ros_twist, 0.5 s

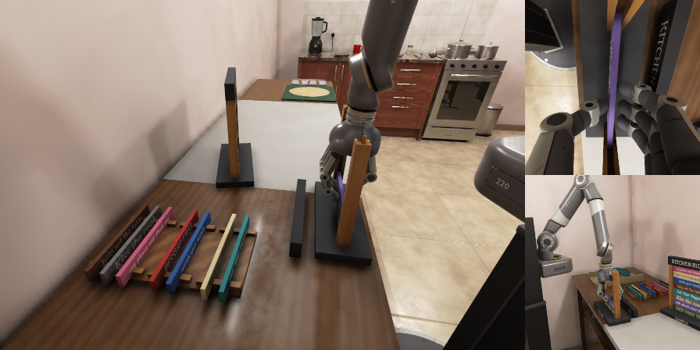R 251 -312 92, 6 -2 -100, 95 -31 6, 15, tips 0 -20 175, 30 18 178, 0 18 178, -30 18 178. Base. Camera 538 224 463, -13 -85 -51, -99 15 0

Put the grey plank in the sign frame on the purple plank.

twist: {linear: {x: 0.110, y: -0.031, z: 0.090}, angular: {x: 0.00, y: 0.00, z: 0.00}}
gripper: {position: 0.010}
thumb: {thumb_x: 0.000, thumb_y: 0.008, thumb_z: -0.002}
index: {index_x: 0.000, index_y: -0.005, index_z: 0.000}
middle: {middle_x: 0.000, middle_y: -0.006, middle_z: -0.002}
ring: {ring_x: 0.000, ring_y: -0.007, ring_z: -0.002}
cmd_vel: {linear: {x: 0.000, y: 0.000}, angular: {z: 0.000}}
